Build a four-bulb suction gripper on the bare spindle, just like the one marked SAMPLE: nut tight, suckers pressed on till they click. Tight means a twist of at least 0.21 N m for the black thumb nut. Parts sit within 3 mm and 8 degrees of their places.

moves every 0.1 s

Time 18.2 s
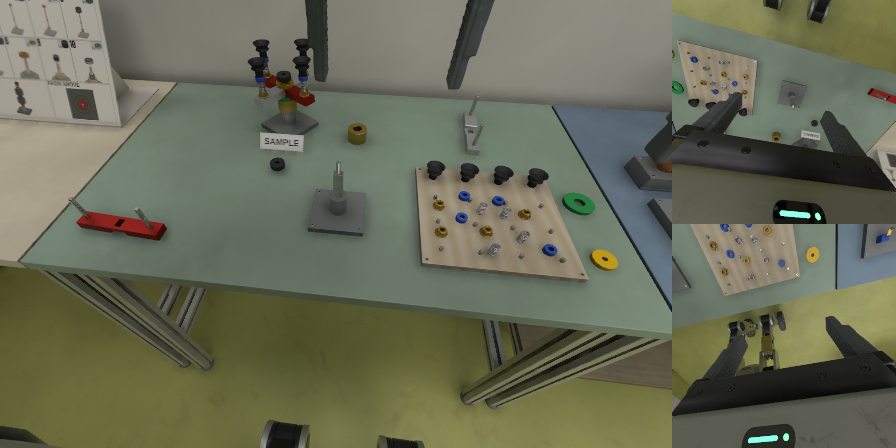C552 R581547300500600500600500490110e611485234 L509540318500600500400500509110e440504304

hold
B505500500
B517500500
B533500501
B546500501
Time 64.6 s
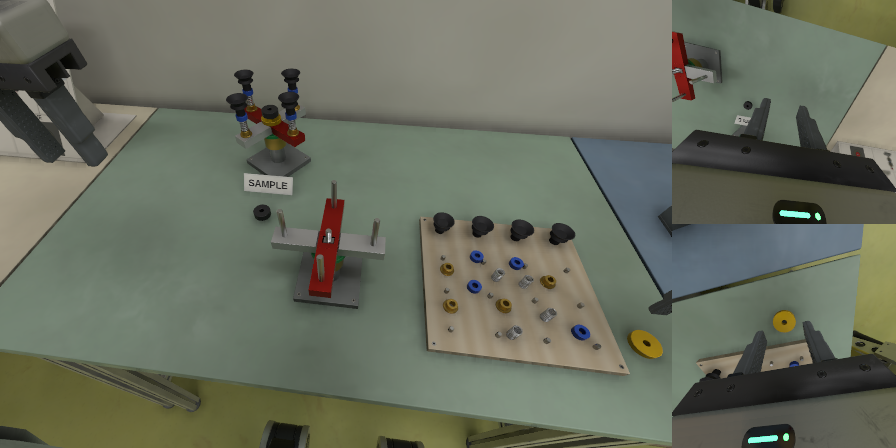C551 R609600284500600500488500401052e630527218 L435549311501600500401501513037e379517272

L458505505
L471506503
L487504502
L497501501
hold
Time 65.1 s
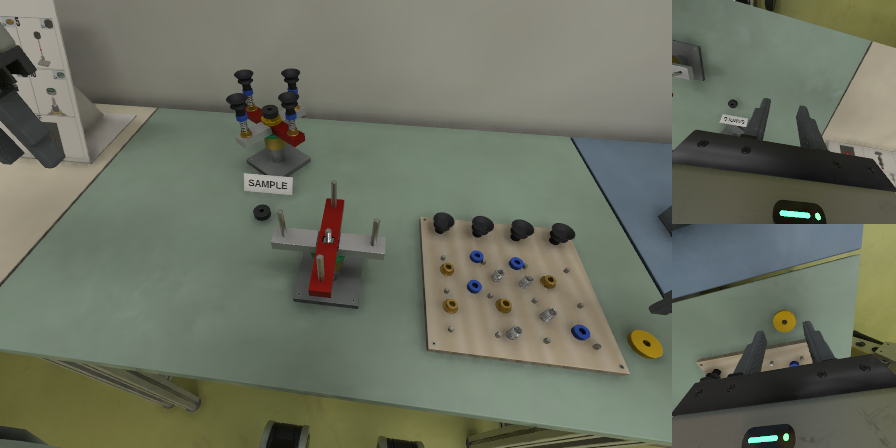C551 R609599285500600500488500401052e630527218 L422550312500600500401500513037e375521264

hold
R499509500
R499519500
R500524500
R500522500
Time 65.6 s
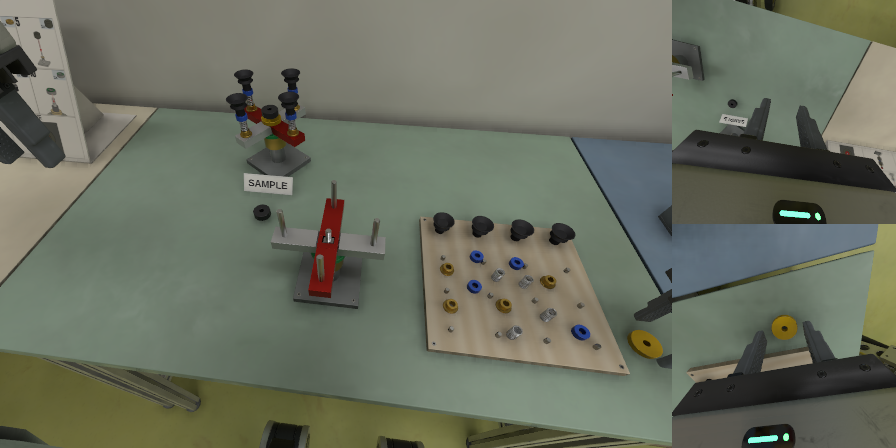C551 R609607285500600500488500401052e630528220 L422550312500600500401500513037e375521264

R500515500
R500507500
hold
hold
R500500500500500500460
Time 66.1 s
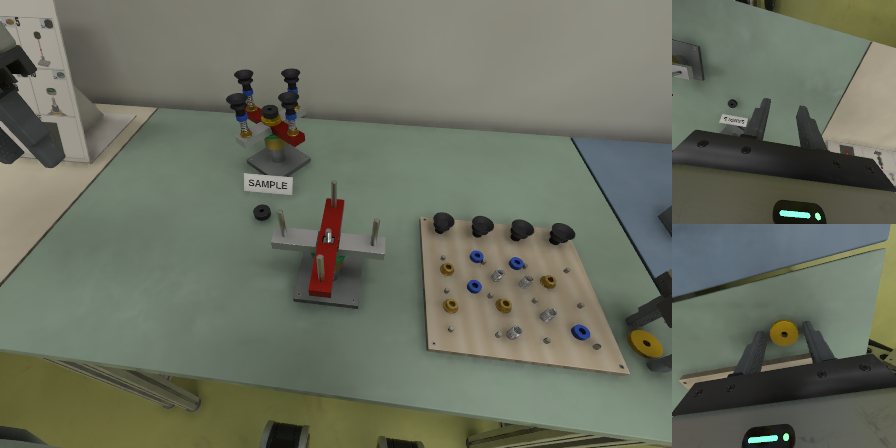C551 R609610284500600500488500401052e630528221 L422550312500600500401500513037e375521264

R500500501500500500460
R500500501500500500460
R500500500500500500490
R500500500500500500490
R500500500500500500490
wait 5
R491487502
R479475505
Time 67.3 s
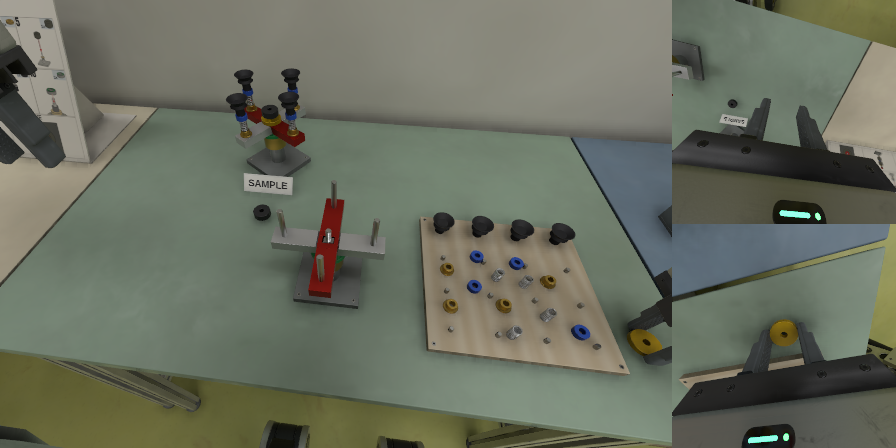C551 R607608285500600500488500401036e630528221 L422550312500600500401500513037e375521264

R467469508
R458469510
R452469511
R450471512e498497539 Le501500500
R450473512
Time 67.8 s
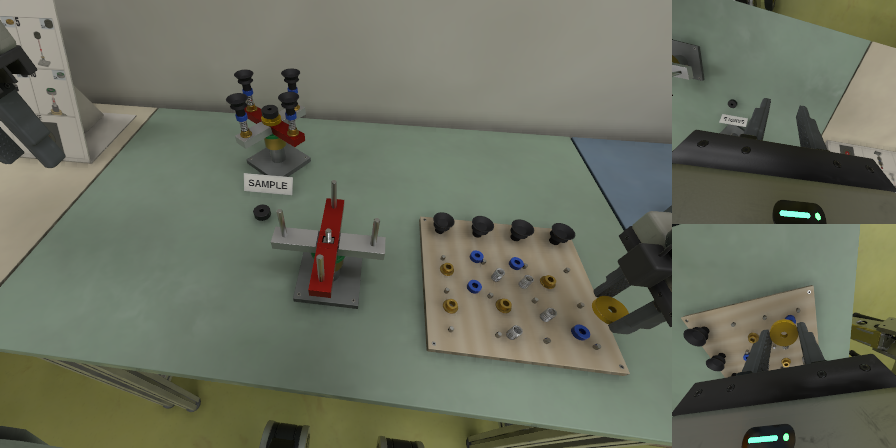C551 R585592290500600500488500401036e630528234 L422550312500600500401500513037e375521264

R450474513
R449476512
R448477513
R448478513
R447479513e470486552
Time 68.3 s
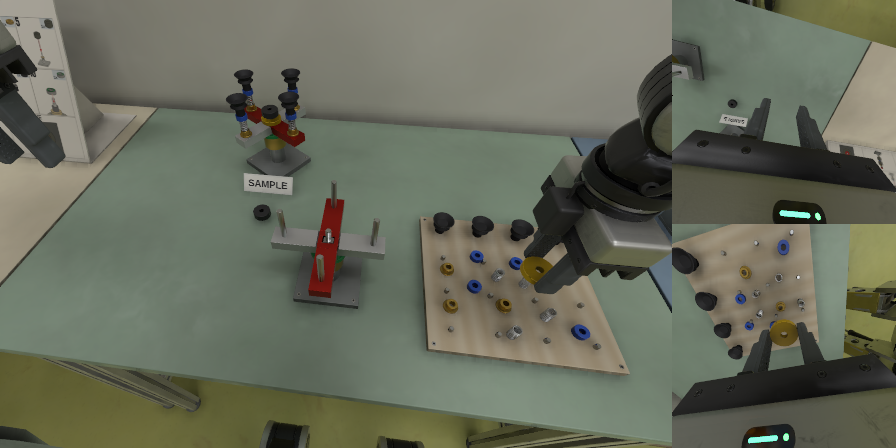C551 R561580296501600500488500401036e621525262 L422550312500600500401500513037e375521264

R447481513
R447482513
R446484513
R445485513
R444488513
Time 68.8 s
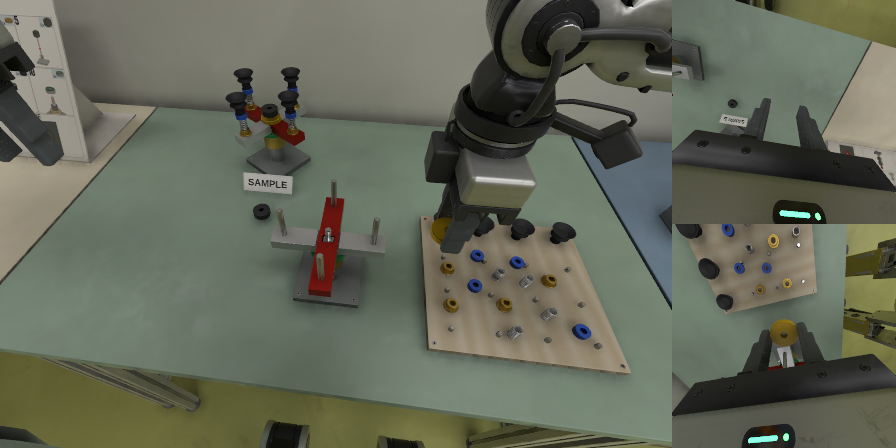C551 R529569304501600499488500401036e599518286 L422550312500600500401500513037e375520264

R444491514
R444497514
R447504513
R457517511
R470527508
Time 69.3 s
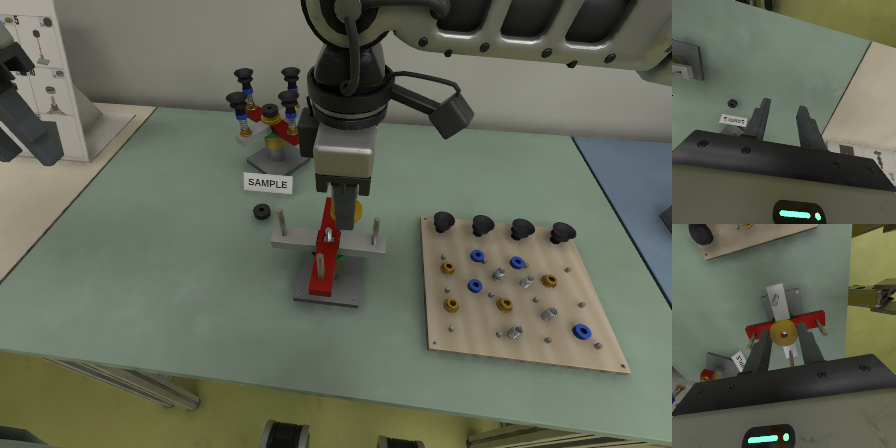C551 R503568310501600499488499401036e572517298 L422550312500600500401500513037e375520264

R485524505
R496514502
hold
R501502500
hold
hold
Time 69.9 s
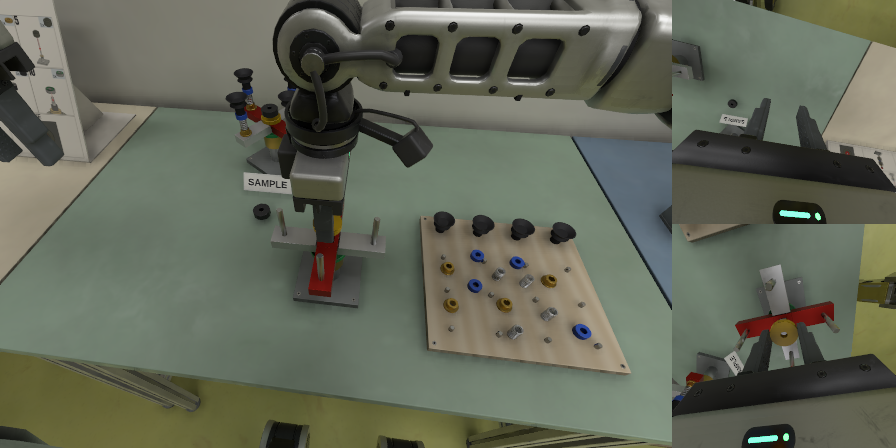C551 R497576312500600500488500401036e568521299 L422550312500600500401500513037e375520264

R500501500
R501503500
R501507500
R500509500
R499512500
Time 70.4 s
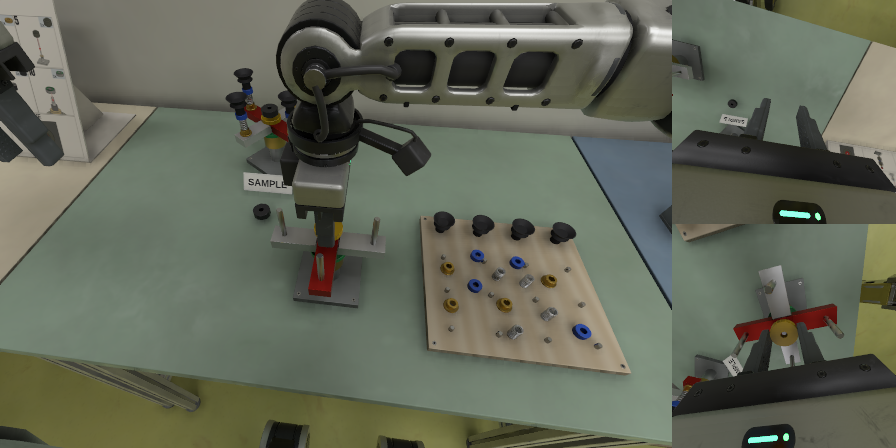C551 R498579312500600500488500401036e569522299 L422550312500600500401500513037e375520264

R499515500
R500512500
R500506500
R500502500
hold
hold
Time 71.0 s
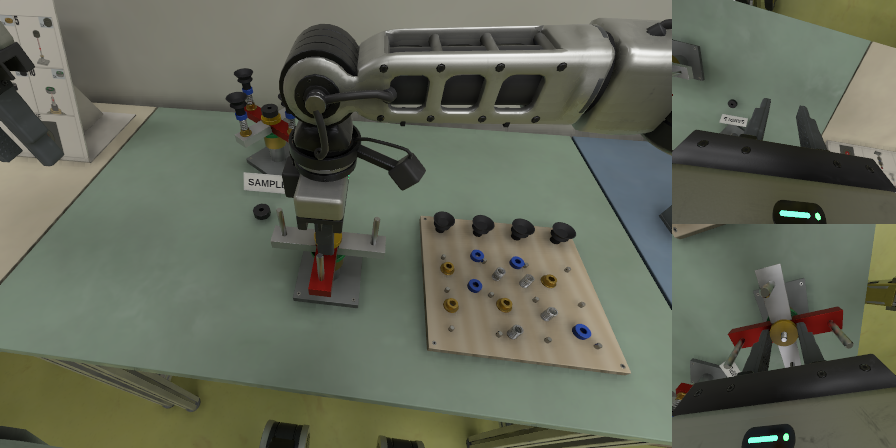C551 R498583312500600500488500401036e568525300 L422550312500600500401500513037e375521264

R500501500500500500515
R500501500500500500511
R500500500
hold
R500492500 L505505504500494500509
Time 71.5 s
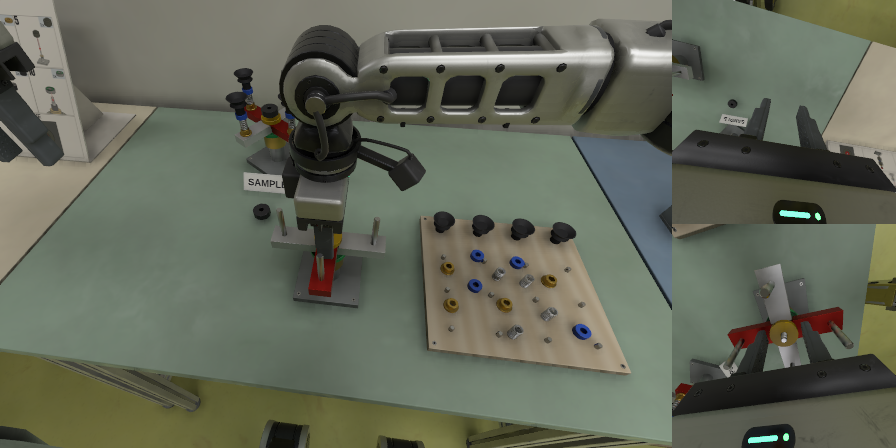C551 R498584312500600500488500401047e568525300 L422550312500600500401500513037e375520264

R501478500 L514514510500483500500
R505465499e505478498 L522523517500472500500e508494518
R513457498 L528528521500463500500e511496525
R523456496 L532531523501459500500e515499530
R533462493 L533533523501458500500e517502531
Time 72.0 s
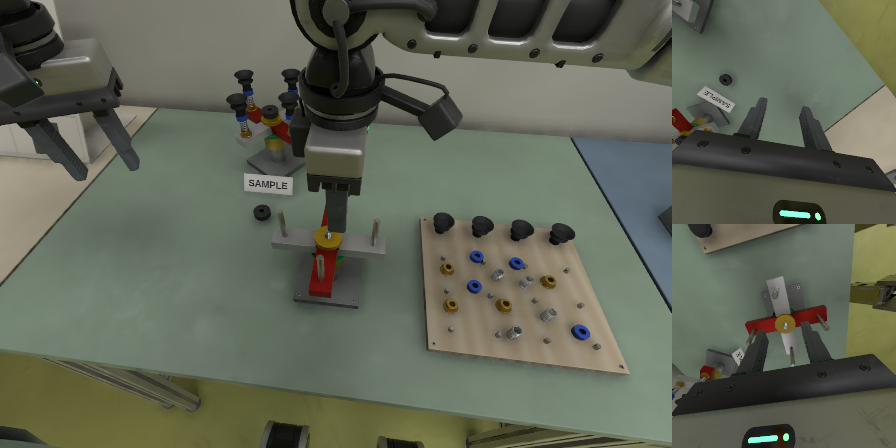C551 R501569311500600500488500401047e574515298 L432561320500600500405500468046e380520275

R540469491 L533533524501458499500e520500531
R545476490 L532533524500458499500e523503532
R548481490 L532533524500458499500
R550485490 L532533524501458500500
R551489489 L532533524501458500500
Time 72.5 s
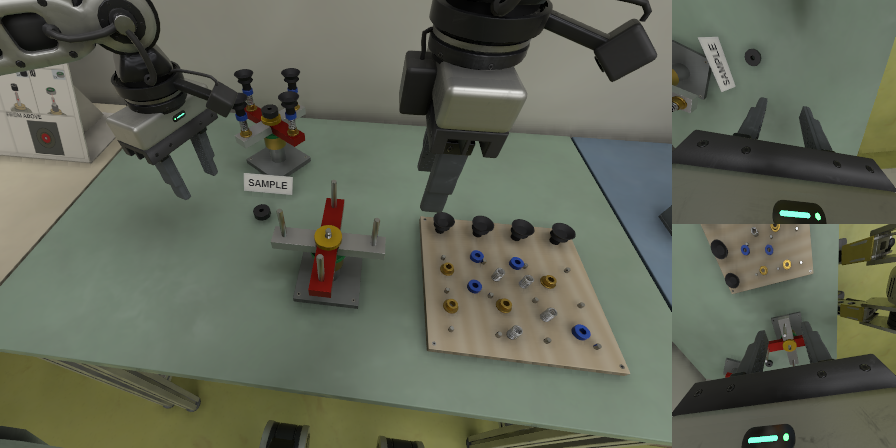C551 R527553306500600500488500401047e595511287 L451580334500600499461499408046e393522292

R552492488 L532533523501458500500
R552494489 L530533522501460500500
R552495489 L526530519501464499500
R552496489 L518522513501475499500
R552498489 L508510507501488500500
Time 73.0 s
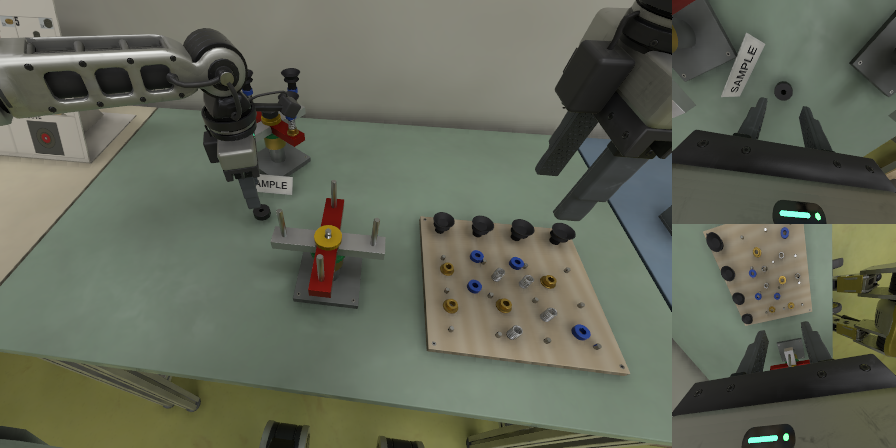C551 R551550300500600500488500401047e616515268 L464595343500600500523500403046e407529303

R552499488e526506455 L502502502
R551500489
R547501490
R541502491
R529501494
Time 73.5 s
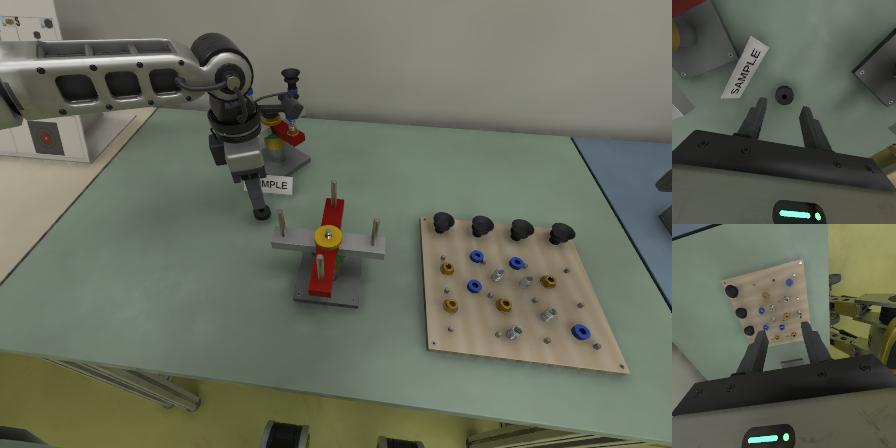C551 R580550294500600500488500401047e627519245 L465596344500600500529500404046e407529303

R513500497
hold
hold
hold
L500512500e502503501
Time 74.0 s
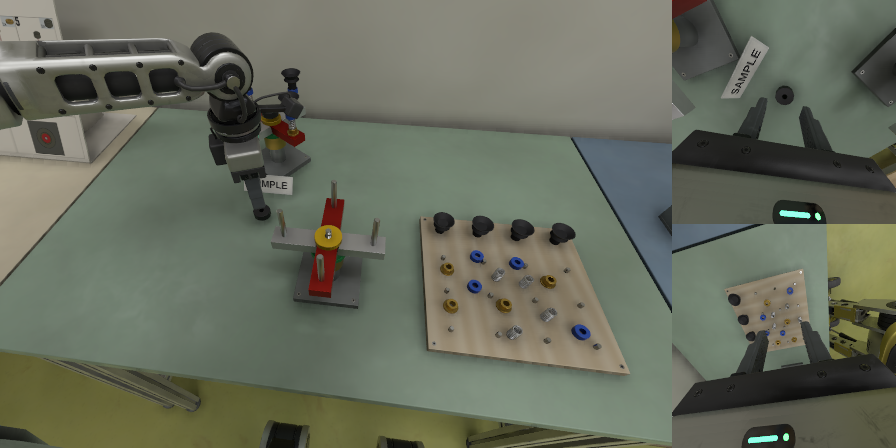C551 R583550293500600500488500401047e628520242 L465596344500600500528501404046e407529303

L500524500e504507502
L500529500
L501526499
L500517499
L500508500
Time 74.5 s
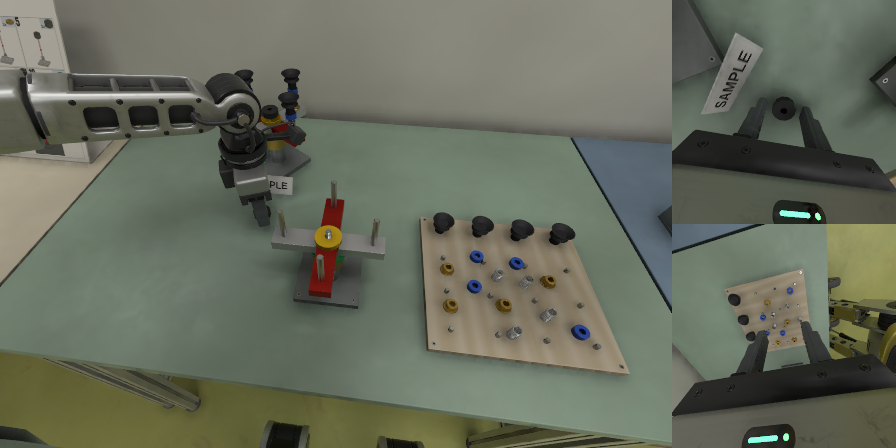C551 R583550293500600500488500401047e628520243 L465609344499600500528500404046e409534304

hold
hold
L500500500500500499460
L500500500500500499460
L500500500500500500460
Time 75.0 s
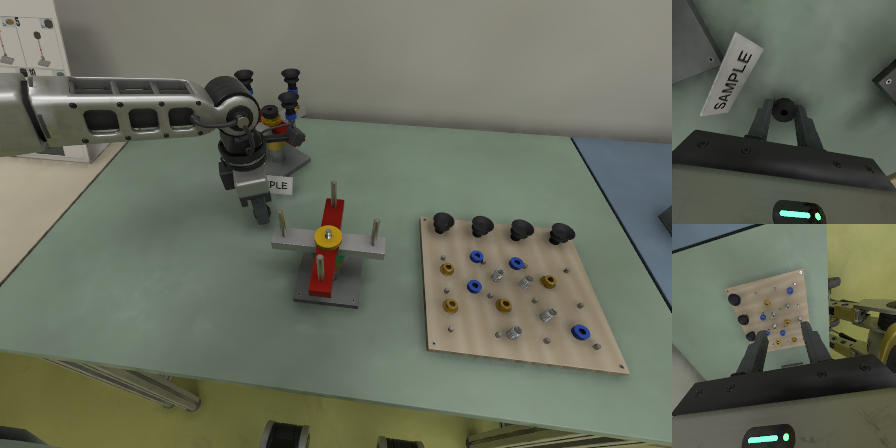C551 R583550293500600500488500401047e628520243 L465609344500600500528500404030e409534304

L500500500500500500490
L500500500500500500490
L500500500500500500490
hold
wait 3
L503487497500493500500
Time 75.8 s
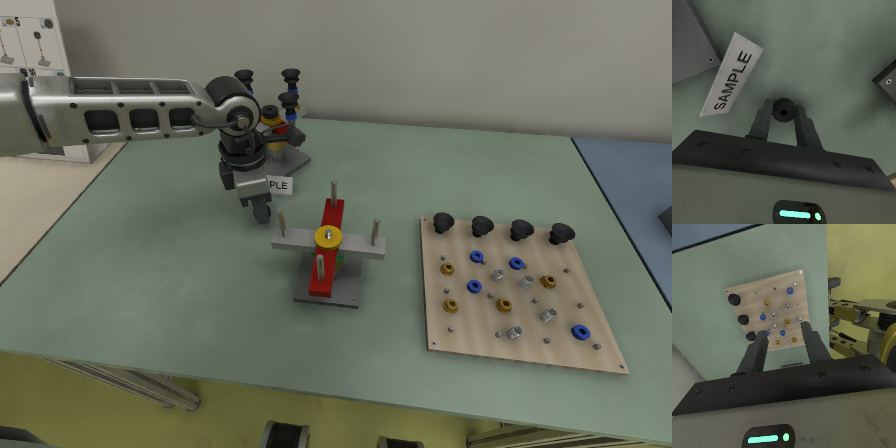C551 R583550293500600500488500401047e628520243 L465609344500600500528500404030e409534304

L506474493500484500500
L512463488500474500500
L517460483499467500500
L520459480499463500500
L521461478500462500500e508480504
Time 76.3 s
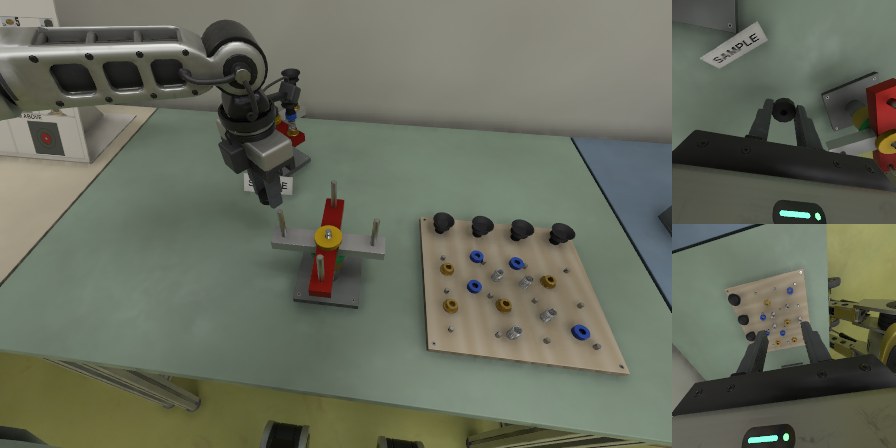C551 R583550293500600500488500401047e628520243 L473589336500600500575500434030e409527304

L523462477500462500500
L524463476499462500500
L525466474499462500500
L527470472500462500500
L530477469500462500500
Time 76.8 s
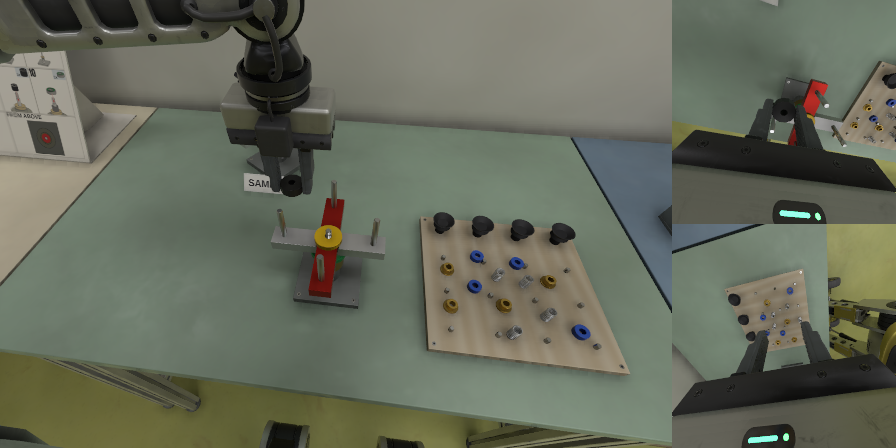C551 R583550293500600500488500401047e628520243 L487571322500600501600500497030e415517307

L531488468499462500500
L527506473499465500500e523493507
L520520480500470499500
L511520490500482499500
L503512496
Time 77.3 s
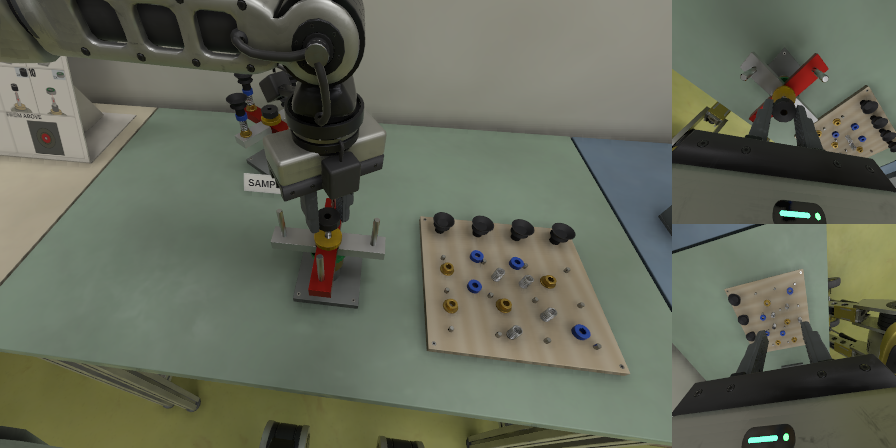C551 R583550293500600500488500401047e628520243 L498575312500600500590500544030e426515310

L500504500500499500500
hold
hold
L500502501
L500504501
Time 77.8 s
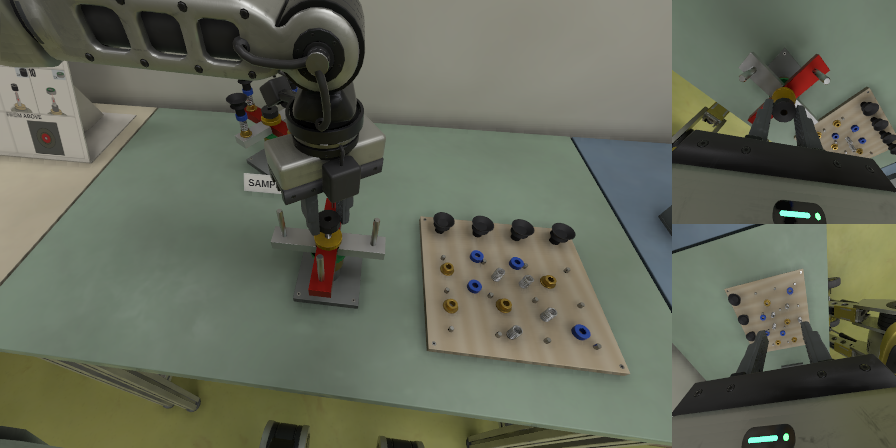C551 R583550293500600500488500401047e628520243 L498576312500600500590500544030e426516310

L500506500
L501508500
L500508500
L500506500
L500503500
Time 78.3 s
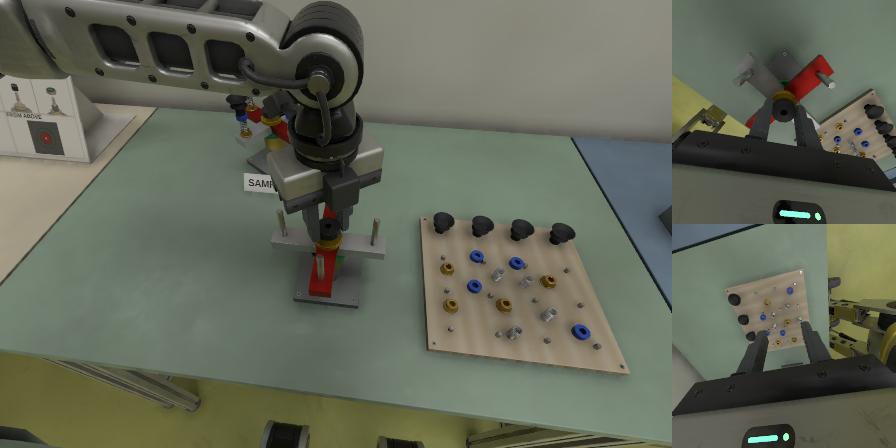C551 R583550293500600500488500401047e628520243 L498580312500600500590500544030e426517311

hold
hold
L500501500500522500500
L500501500500545500500
L500501500500555500500
L500501500500556500500
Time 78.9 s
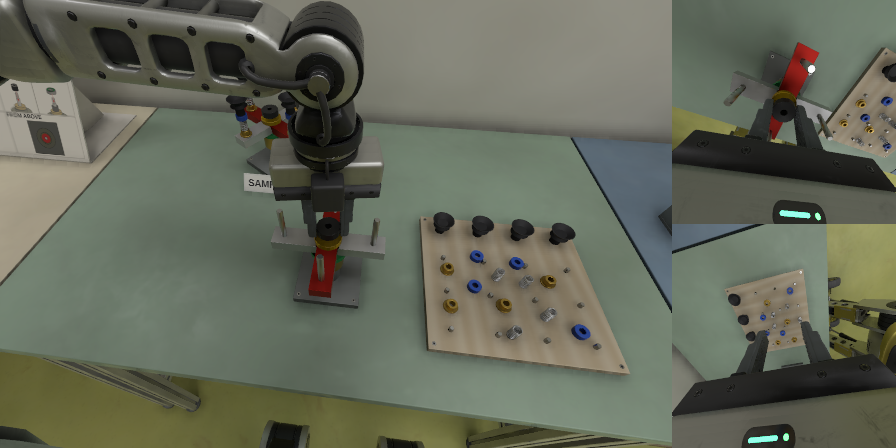C551 R583550293500600500488500401047e628520243 L498580312500600500600500505030e426519311

L500501500500556500500
L500501500500556500500
L500501500500555500500e500501500
L500501500500555500500
L500501500500556500500
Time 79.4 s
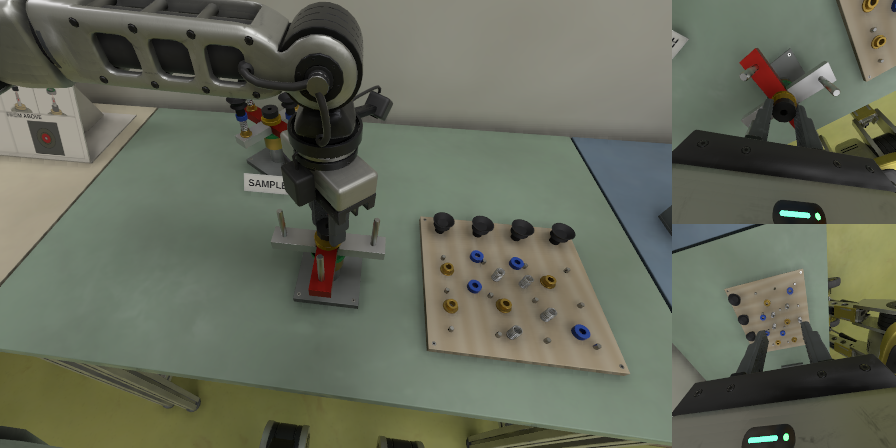C551 R583550293500600500488500401047e628520243 L498580312500600500548500412030e426520311

L500501500500556500500
L500501501500556500500
L500501501500555500500
L500501501500555500500e501500500
L500501501500555500500
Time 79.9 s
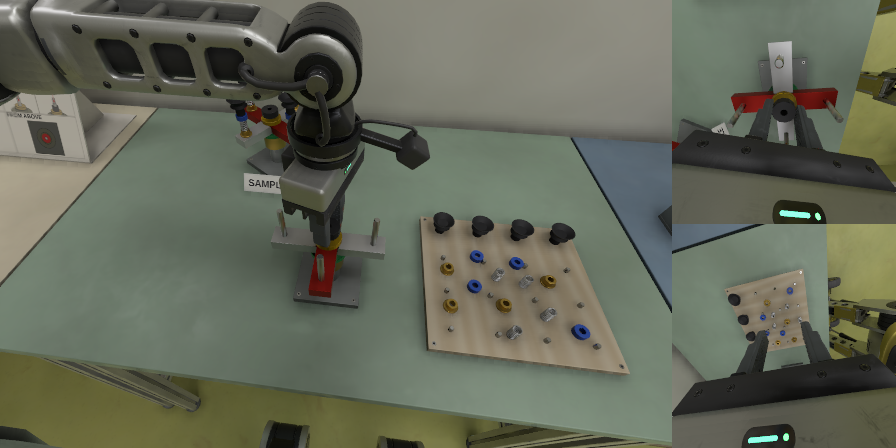C551 R583550293500600500488500401047e628520243 L498580312500600500451500413030e425521311

L500501501501556500500
L500501501501556500500
L500501501500555501500
L500501501500553501500
L500501501500540500500
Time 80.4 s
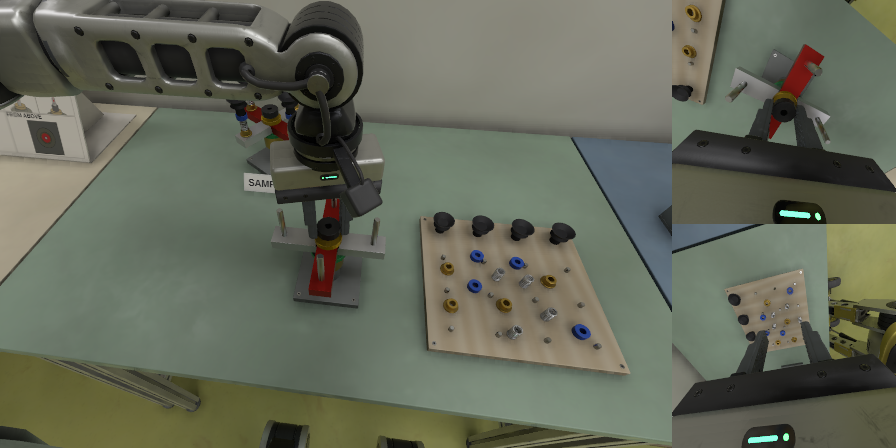C551 R583550293500600500488500401047e628520243 L498580312500600500400500495030e426522311

L500501501500527500500
L500501501501520500500
L500501501500518500500e501498500
L500501501500518500500
L500501501500518500500
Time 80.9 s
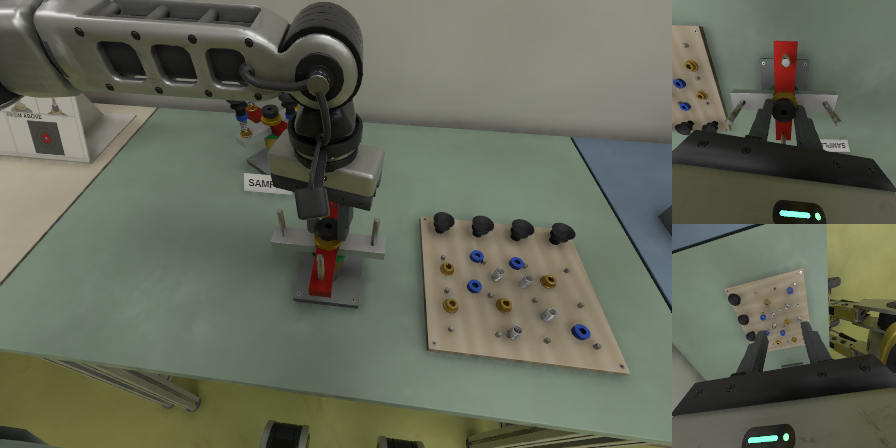C551 R583550293500600500488500401047e628520243 L498580312500600500407500536030e425522311

L500501501500518500500
L500501501501518500500
L500501501501518500500
L500501501500518500500
L500501501500518500500
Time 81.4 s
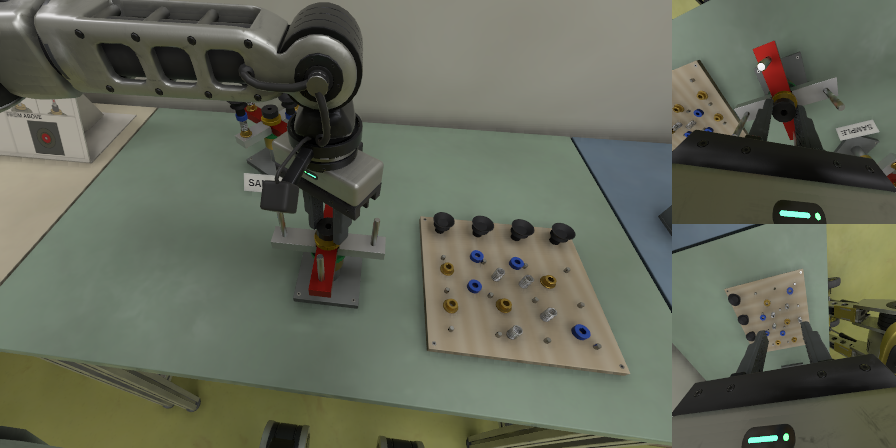C551 R583550293500600500488500401047e628520243 L498580312500600500424500565030e425523311

L500501501500518500500
L500501501500518500500
L500501501501518500500
L500501501500518500500
L500500500500498500500
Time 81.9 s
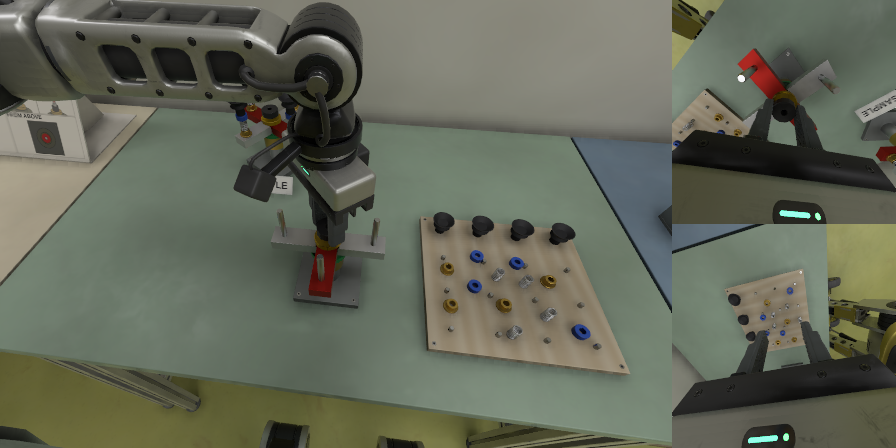C551 R583550293500600500488500401047e628520243 L498580312500600500450500586030e425523311

hold
L500500500500495500500
hold
hold
L500500500500500500515
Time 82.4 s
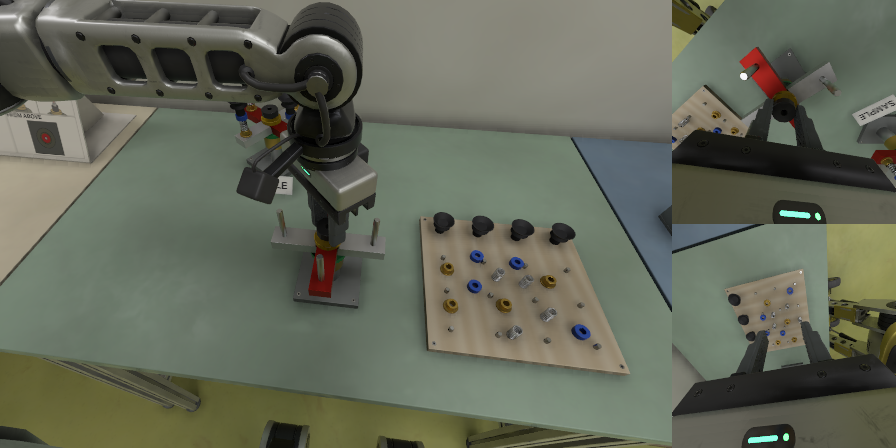C551 R583550293500600500488500401047e628520243 L498580312500600500443500582031e425523311

L500500500500500500511
L500500500500499500500
L500500500500482500500
L500500500500460500500
L500500500500448500500
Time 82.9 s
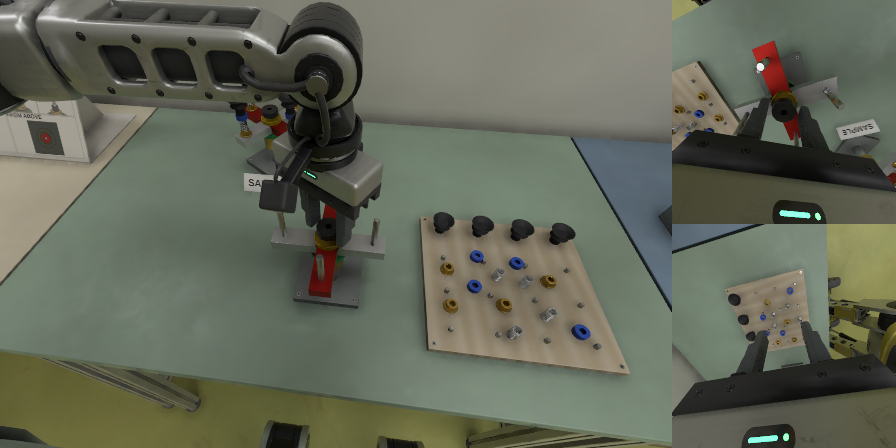C551 R583550293500600500488500401047e628520243 L498580312500600500416500555041e425523311

L500500500500446500500
L500500500500445500500e501497500
L500500500500445500500
L500500500500445500500
L500500500500445500500
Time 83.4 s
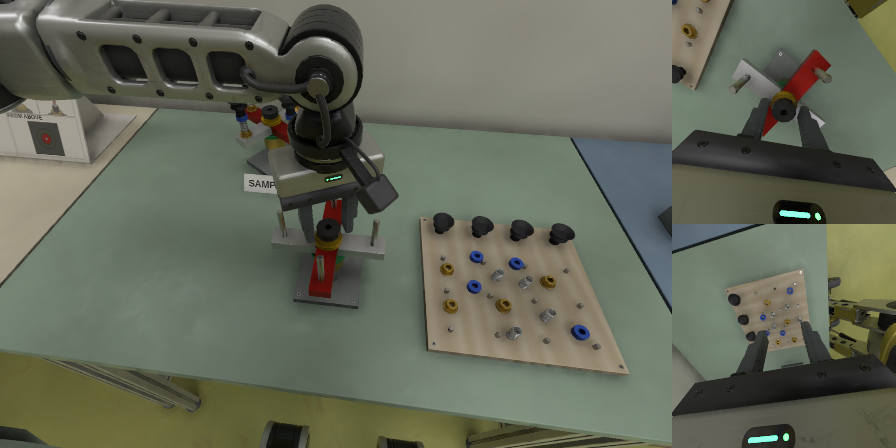C551 R583551293500600500488500401047e628520243 L498580312500600500409500459041e426523311

L500500500500445500500
L500500500500445500500e500497500
L500500500500445500500
L500500500500445500500
L500500500500445500500
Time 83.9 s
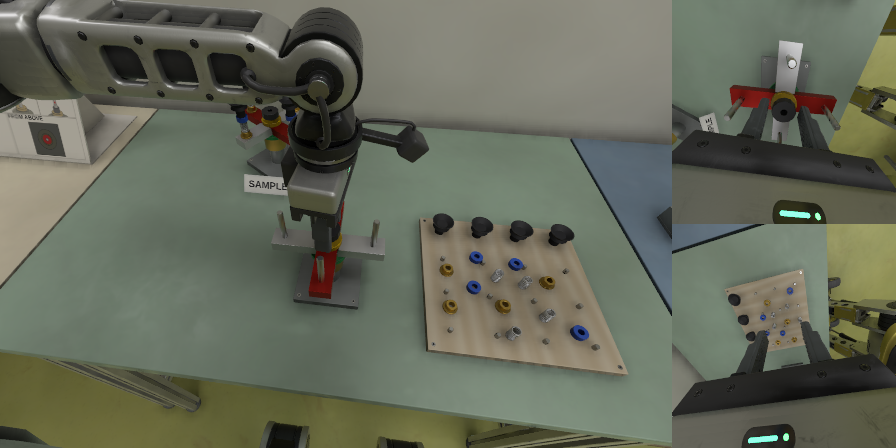C551 R583551293500600500488500401047e628520242 L498581312500600500477500403041e426523311

L500500500500445500500e499494499
L500500500501445500500
L500500500500445500500
L500499500500445500500
L500500501500445500500
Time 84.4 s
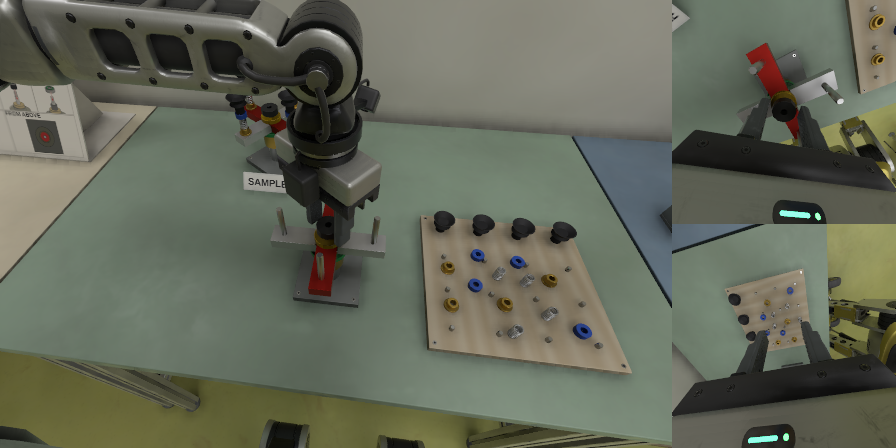C551 R583549293500600500488500401047e628520243 L497579312500600500577500436041e425519311

L500500500500445500500
L500500500500445500500
L500500500500445500500
L500500500500445500500
L500500500500445500500
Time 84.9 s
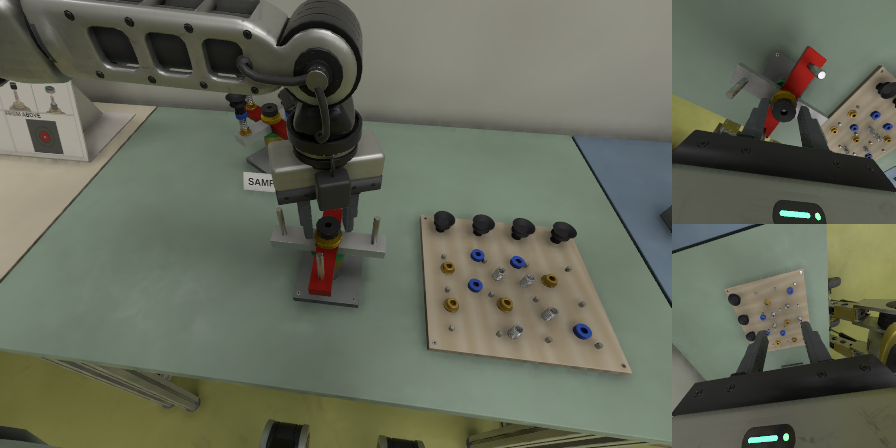C551 R583549293500600500488500401047e628520243 L498579312500600500595500531041e425519311

L500500500500445500500
L500500500500445500500e501495500
L500500500500447500500
L500500500500464500500
L500501500500485500500
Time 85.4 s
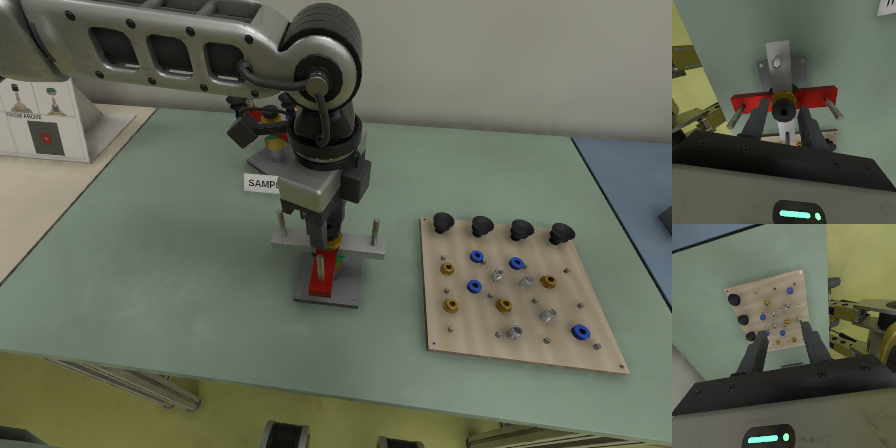C551 R583550293500600500488500401047e628520243 L498580312500600500542500591041e426518311

hold
L500500500500500500460
hold
hold
hold
L500500500500501500500
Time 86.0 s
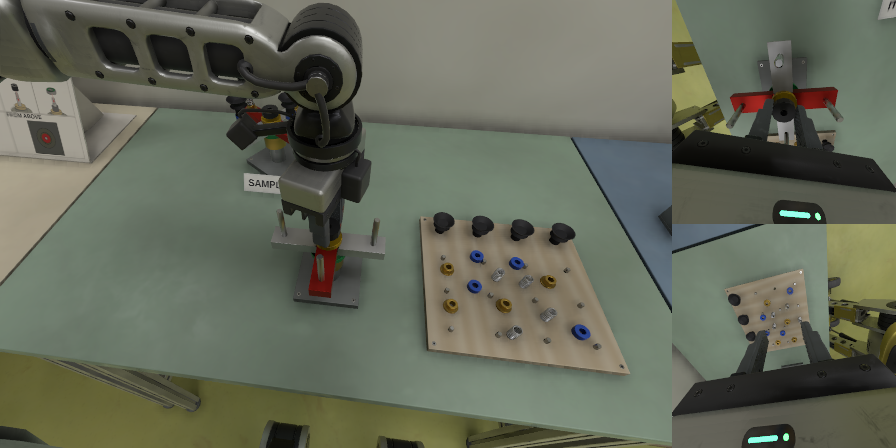C551 R583550293500600500488500401047e628520243 L498580312500600500541500591030e426518311

L500500500500517500500
L500500500500538500500
L500500500500550500500
L500500500500553500500
L500500500500554500500
